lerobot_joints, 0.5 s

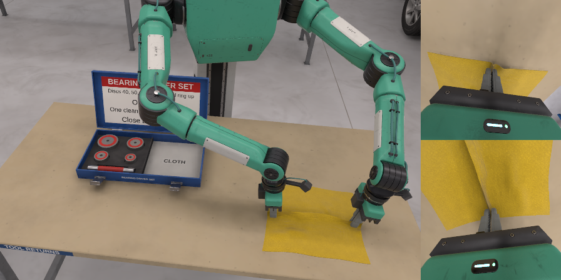R joints 69 9 -93 66 -105 69 -11, 649 38 15, 4 13 -99, 94 -33 0, 4. L joints 74 30 -99 54 97 -68 94, 726 274 15, -4 -13 -99, 95 -32 0, 2. Torso joints 696. Base. Camera 1269 -311 876, -75 16 -65, 19 98 3
{"right_j1.pos": 69.0, "right_j2.pos": 8.6, "right_j3.pos": -92.6, "right_j4.pos": 65.9, "right_j5.pos": -105.3, "right_j6.pos": 69.0, "right_j7.pos": -11.3, "right_grip.pos": 4, "left_j1.pos": 74.4, "left_j2.pos": 29.7, "left_j3.pos": -98.9, "left_j4.pos": 54.0, "left_j5.pos": 96.5, "left_j6.pos": -67.6, "left_j7.pos": 93.9, "left_grip.pos": 2, "t1.pos": 696.4, "forward.pos": 0.0, "left.pos": 0.0, "turn_left.pos": 0.0}

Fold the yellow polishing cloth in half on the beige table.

{"right_j1.pos": 70.0, "right_j2.pos": 9.1, "right_j3.pos": -92.3, "right_j4.pos": 67.6, "right_j5.pos": -105.0, "right_j6.pos": 70.0, "right_j7.pos": -10.2, "right_grip.pos": 0, "left_j1.pos": 75.4, "left_j2.pos": 30.7, "left_j3.pos": -98.6, "left_j4.pos": 56.1, "left_j5.pos": 96.3, "left_j6.pos": -68.6, "left_j7.pos": 95.0, "left_grip.pos": 0, "t1.pos": 696.1, "forward.pos": 0.0, "left.pos": 0.1, "turn_left.pos": 0.0}
